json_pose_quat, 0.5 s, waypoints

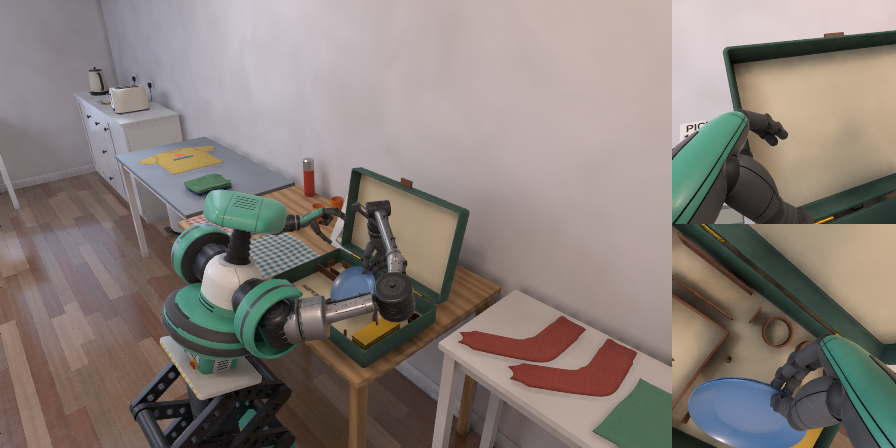R 494 -116 163, -57 1 -82, 82 0 -57, 1, tips 16 40 123, 23 55 125, 6 56 123, -10 43 56, -22 42 51. L 573 133 185, 56 -60 -57, -71 0 -71, 84, tips 15 3 124, 24 -96 125, 6 -96 125, -10 -40 66, -21 -39 59. Base. Camera -347 -995 973, 56 69 -47, 77 -64 -1
{"right": {"position": [0.494, -0.116, 0.163], "rotation": [0.214, -0.678, -0.673, 0.205], "gripper": 0.001, "thumb": [0.016, 0.040, 0.123], "index": [0.023, 0.055, 0.125], "middle": [0.006, 0.056, 0.123], "ring": [-0.010, 0.043, 0.056], "little": [-0.022, 0.042, 0.051]}, "left": {"position": [0.573, 0.133, 0.185], "rotation": [0.049, -0.533, 0.706, -0.463], "gripper": 0.084, "thumb": [0.015, 0.003, 0.124], "index": [0.024, -0.096, 0.125], "middle": [0.006, -0.096, 0.125], "ring": [-0.010, -0.040, 0.066], "little": [-0.021, -0.039, 0.059]}, "base": [0.000, 0.000, 0.000]}

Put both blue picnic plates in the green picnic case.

{"right": {"position": [0.482, -0.115, 0.087], "rotation": [0.211, -0.679, -0.671, 0.211], "gripper": 0.000, "thumb": [0.019, 0.065, 0.111], "index": [0.021, 0.045, 0.121], "middle": [0.005, 0.046, 0.119], "little": [-0.021, 0.041, 0.052]}, "left": {"position": [0.573, 0.132, 0.184], "rotation": [0.050, -0.534, 0.706, -0.462], "ring": [-0.010, -0.041, 0.066]}}
